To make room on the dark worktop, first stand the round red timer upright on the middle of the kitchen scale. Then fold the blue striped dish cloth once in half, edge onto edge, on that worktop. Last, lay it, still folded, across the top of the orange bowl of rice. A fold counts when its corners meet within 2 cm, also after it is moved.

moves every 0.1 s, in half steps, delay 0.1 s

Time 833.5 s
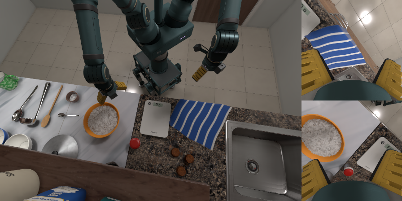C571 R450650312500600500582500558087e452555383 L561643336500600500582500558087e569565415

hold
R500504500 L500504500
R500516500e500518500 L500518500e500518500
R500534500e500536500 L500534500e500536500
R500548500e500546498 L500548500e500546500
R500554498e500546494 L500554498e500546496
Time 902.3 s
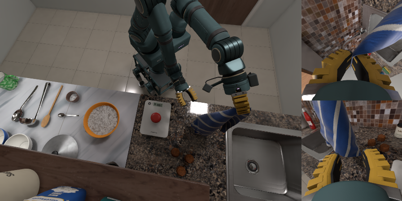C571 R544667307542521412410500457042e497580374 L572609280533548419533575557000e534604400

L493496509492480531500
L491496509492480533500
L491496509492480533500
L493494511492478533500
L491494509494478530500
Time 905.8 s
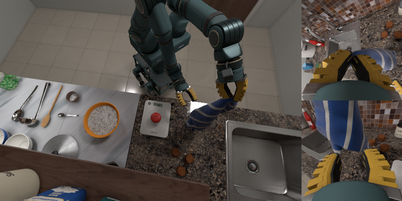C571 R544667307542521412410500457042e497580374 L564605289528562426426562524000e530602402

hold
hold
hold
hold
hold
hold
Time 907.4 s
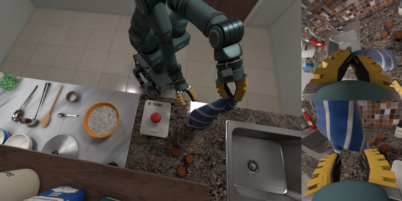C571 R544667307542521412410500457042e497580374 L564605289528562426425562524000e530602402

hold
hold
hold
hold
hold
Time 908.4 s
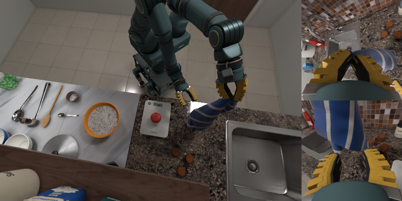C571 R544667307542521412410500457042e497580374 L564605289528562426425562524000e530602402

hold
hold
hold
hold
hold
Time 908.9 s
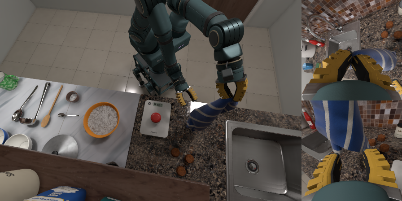C571 R544667307542521412410500457042e497580374 L564605289528562426425562524000e530602402

hold
hold
hold
hold
hold
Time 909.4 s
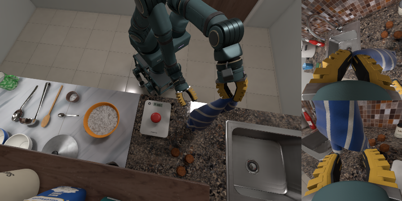C571 R544667307542521412410500457042e497580374 L564605289528562426425562524000e530602402

hold
hold
hold
hold
hold
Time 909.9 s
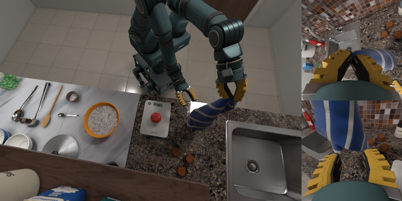C571 R544667307542521412410500457042e497580374 L564605289528562426426562524000e530602402

hold
hold
hold
hold
hold
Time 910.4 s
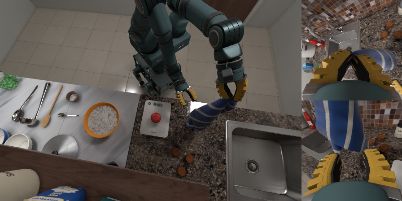C571 R544667307542521412410500457042e497580374 L564605289528562426426562524000e530602402

hold
hold
hold
hold
hold
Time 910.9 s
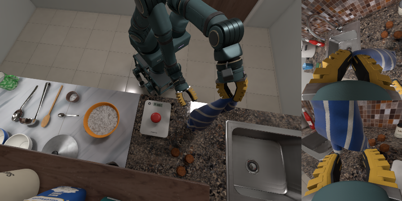C571 R544667307542521412410500457042e497580374 L564605289528562426426562524000e530602402

hold
hold
hold
hold
hold
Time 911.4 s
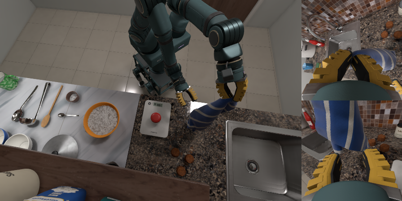C571 R544667307542521412410500457042e497580374 L564605289528562426425562524000e530602402

hold
hold
hold
hold
hold
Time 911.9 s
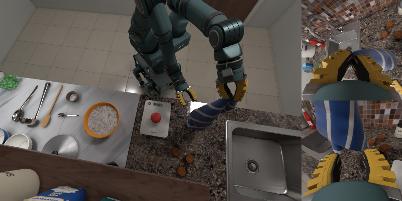C571 R544667307542521412410500457042e497580374 L564605289528562426426562524000e530602402

hold
hold
hold
hold
hold
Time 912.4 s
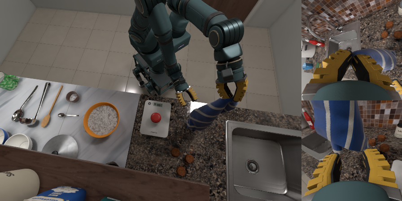C571 R544667307542521412410500457042e497580374 L564605289528562426425562524000e530602402

hold
hold
hold
hold
hold
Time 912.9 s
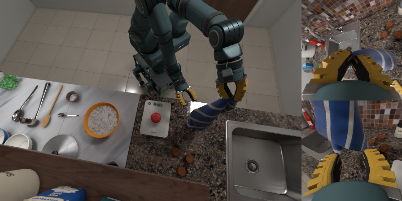C571 R544667307542521412410500457042e497580374 L564605289528562426426562524000e530602402

hold
hold
hold
hold
hold
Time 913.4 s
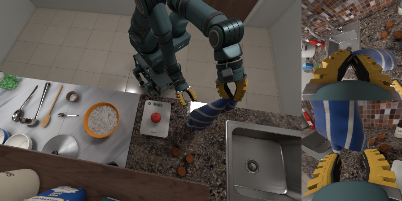C571 R544667307542521412410500457042e497580374 L564605289528562426425562524000e530602402

hold
hold
hold
hold
hold
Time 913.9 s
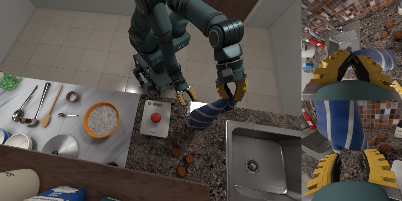C571 R544667307542521412410500457042e497580374 L564605289528562426425562524000e530602402

hold
hold
hold
hold
hold
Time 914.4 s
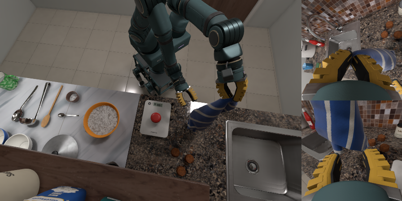C571 R544667307542521412410500457042e497580374 L564605289528562426426562524000e530602402

hold
hold
hold
hold
hold
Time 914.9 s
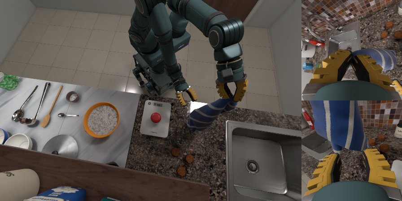C571 R544667307542521412410500457042e497580374 L564605289528562426425562524000e530602402

hold
hold
R490500503505512492500e486500495 L522498532502508494500
R480500503513524485500e471500490 L545496567503514486500
R474500506517530483500e470498494 L555492590505518484500
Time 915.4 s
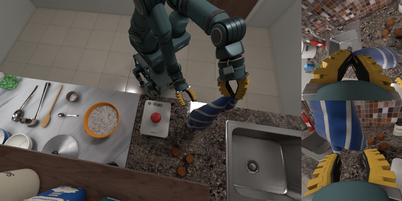C571 R543667307536523410407507465042e495580373 L569605295527561425430565528000e527596409

R476500506517530483500e480496503 L552494588507518483500
R478502504517528483500e491494509 L554498582507516483500
R480500501517528481500 L554498582507516481500
R480500503517530481500 L552496584507518481500
R482502503517530483500 L554500584507518483500
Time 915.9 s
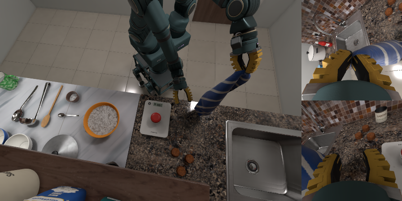C571 R537667308518532407404524490042e491579375 L581604316525561424445573540000e528582425

R484504503517530483500 L556512582507516483500e535458570
R486504503517530483500 L552528576507516483500
R486504503517528483500 L538552559505512488500
R488504501517528481500 L529576540505508492500e538482531
R490506503519530481500 L520594521504504494500e535492510
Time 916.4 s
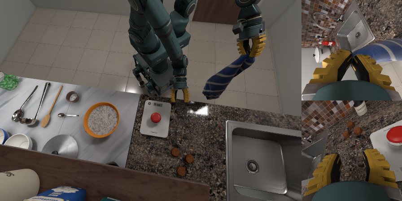C571 R533668309500545411410539520042e491577377 L593611335523561424461577550000e539571443

R492506501517530483500 L508598505e542498495
R492506503517530483500 L504600498e553500488
R494506502517530483500 L504600498e569502487
R496506500515526485500 L502586498e575504489
R496506500513520487500 L500574498
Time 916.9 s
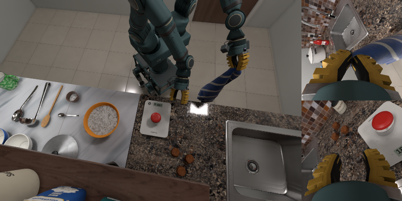C571 R531669310485559421427547549042e490577377 L596637336523561425463577552000e552570443

R496506500513520487500 L500570498
R496506502513522487500 L502572500
R498506502513522487500 L502574498
R496506500513524485500 L500580498
R496508500515526483500 L498590496e565538459
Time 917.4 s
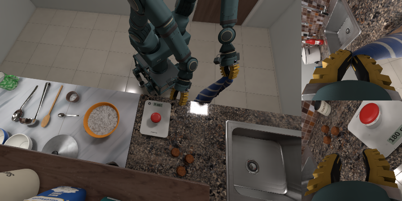C571 R530671310479570432444548567042e490577376 L596657335524561425463577551000e574574439

R498510500517528483500 L500596496e557544452
R498508502517530483500 L502600496e552550448
R498508502517530483500 L502600496e548554446
R498508502517530481500 L499600492e542558443
R500510500517528481500 L499584480e528558444
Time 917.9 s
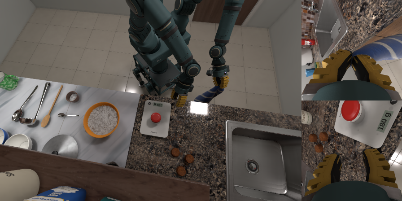C571 R530673311475584451475543587042e490579374 L596685334523561425463577552000e591589424

R500510500517528483500 L495566460e510554443
R500510502519530483500 L490544445e494544444
R500510502517530481500 L489520437e479530453
R500510500517528481500 L489504435e471524460
R502508502517528483500 L487498433e467522462
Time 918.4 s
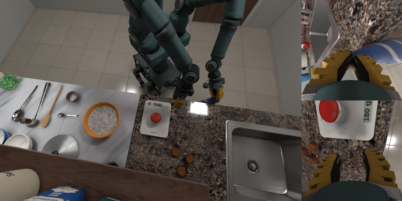C571 R530676311479593469503532595042e489580371 L595695322523561425463577552000e591599412

R502508502517530483503 L489498431e465522462
R502510500517530481500 L489500433e461524463
R500510500517528481500 L487500435e459526463
R502510500517528481500 L487498433e455528463
R502510502517528481500 L489494433500502500500e455528465
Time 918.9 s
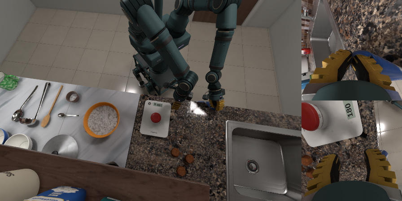C571 R530678311491599490534513593046e486583366 L592695302523562425463577552000e579607400

R502510502517530483500 L491490436500506500500e458526469
R502506502515522487500 L494476444498510498500
R502504500507512491500 L496464450498514496500
L503456460498518494500
R500500500500500500500 L506450470498522494500
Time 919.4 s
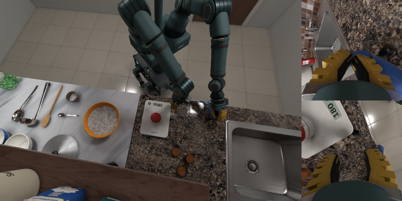C571 R531680311500600500550500587046e484585364 L590688288516561422470578555000e572611395

L508444477498522494500
R500500500 L509442479498524496500
L507442479496524496500
L509446481496524494500
L509444481498524494500
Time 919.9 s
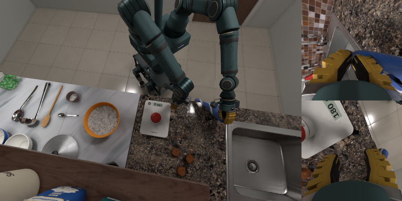C571 R531680311500600500549500587046e484585364 L592675283504558419484581557000e578610397

L507446481498524494500
L507458485498518496500
L503480492
hold
hold
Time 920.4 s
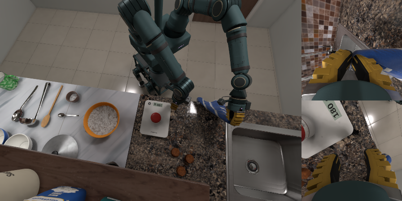C571 R531680311500600500549500587046e484585364 L594665279494557418496582557000e582611398

hold
hold
hold
hold
hold
hold
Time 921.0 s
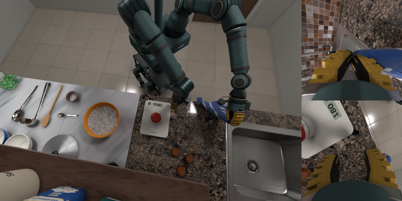C571 R531680311500600500549500587046e484585364 L594665279494557418496582557000e582611398

hold
hold
hold
hold
hold
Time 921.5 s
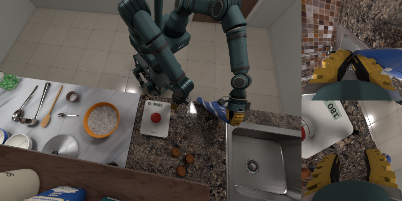C571 R531680311500600500549500587046e484585364 L594665279494557418496582557000e582611398

hold
hold
hold
hold
hold
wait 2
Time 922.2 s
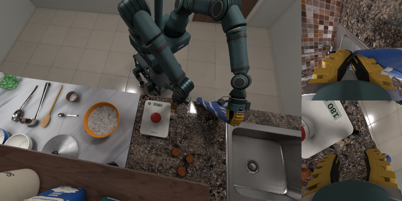C571 R531680311500600500549500587046e484585364 L594665279494557418496582557000e582611398

hold
hold
hold
hold
hold
hold
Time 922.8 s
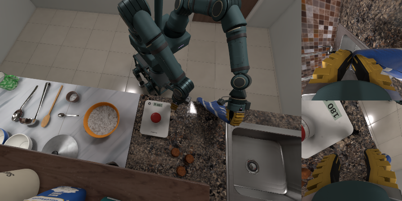C571 R531680311500600500549500587046e484585364 L594665279494557418496582557000e582611398

hold
hold
hold
hold
hold
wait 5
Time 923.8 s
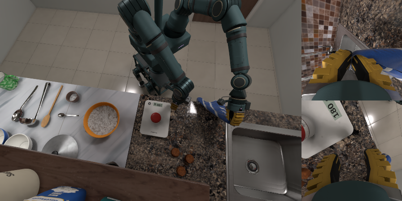C571 R531680311500600500549500587046e484585364 L594665279494557418496582557000e582611398

hold
hold
hold
hold
hold
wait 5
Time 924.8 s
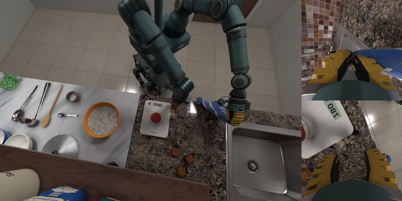C571 R531680311500600500549500587046e484585364 L594665279494557418496582557000e582611398

hold
hold
hold
hold
hold
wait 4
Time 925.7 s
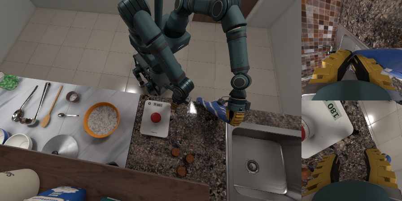C571 R531680311500600500549500587046e484585364 L594665279494557418496582557000e582611398

hold
hold
hold
hold
hold
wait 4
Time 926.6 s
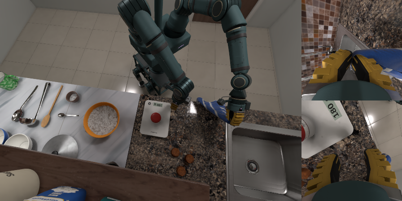C571 R531680311500600500549500587046e484585364 L594665279494557418496582557000e582611398

hold
hold
hold
hold
hold
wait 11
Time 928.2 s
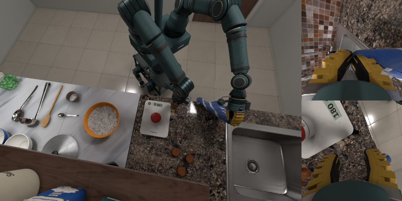C571 R531680311500600500549500587046e484585364 L594665279494557418496582557000e582611398

hold
hold
hold
hold
hold
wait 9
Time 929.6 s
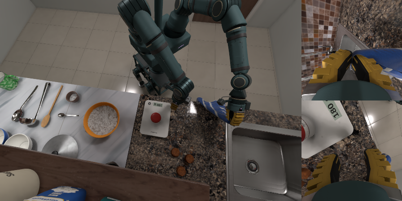C571 R531680311500600500549500587046e484585364 L594665279494557418496582557000e582611398

hold
hold
hold
hold
hold
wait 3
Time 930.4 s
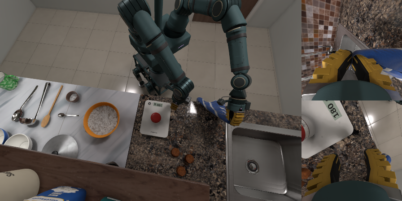C571 R531680311500600500549500587046e484585364 L594665279494557418496582557000e582611398

hold
hold
hold
hold
hold
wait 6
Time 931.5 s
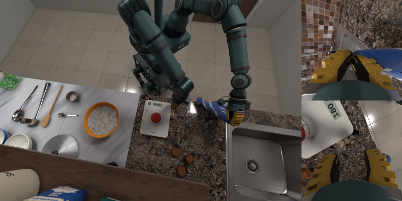C571 R531680311500600500549500587046e484585364 L594665279494557418496582557000e582611398

hold
hold
hold
hold
hold
hold
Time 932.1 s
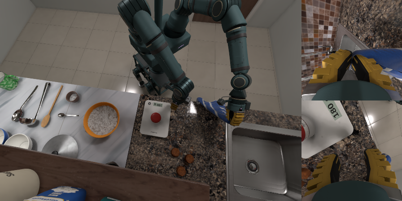C571 R531680311500600500549500587046e484585364 L594665279494557418496582557000e582611398

hold
hold
hold
hold
hold
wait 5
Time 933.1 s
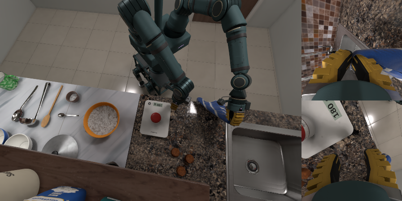C571 R531680311500600500549500587046e484585364 L594665279494557418496582557000e582611398

hold
hold
hold
hold
hold
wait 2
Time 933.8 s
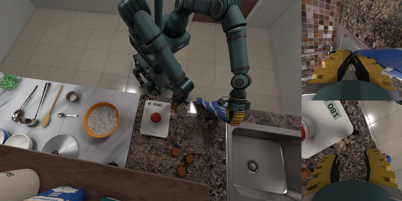C571 R531680311500600500549500587046e484585364 L594665279494557418496582557000e582611398

R503500510500488506500
R505498520501476512500
R510498523501470516500
R510498523503470516500
R508498524503470516500
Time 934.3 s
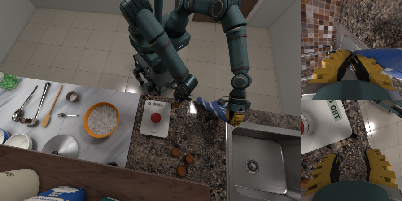C571 R532680315492600500534503594046e486584365 L594665279494557418496582557000e582611398

R508498524501470514500
R510498523501470514500
R508498524503472516497
R508498522503472516500
R510498521503470516500
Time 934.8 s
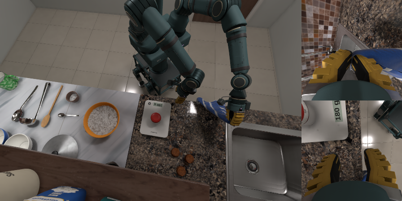C571 R534679322477597498505503600046e490584366 L594665279494557418496582557000e582611398

R512500523503470516500
R512500523501472516500
R510500521501472516500
R512500521503470516500
R512500521503470516500
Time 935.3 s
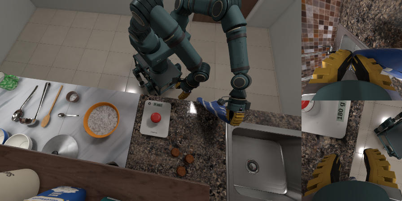C571 R537679327466594493481501598045e494584367 L594665279494557418496582557000e582611398

R512500521503472516497
R512500521503472516500
R512502521503472516500
R513502519503472516500
R515502519503470516500
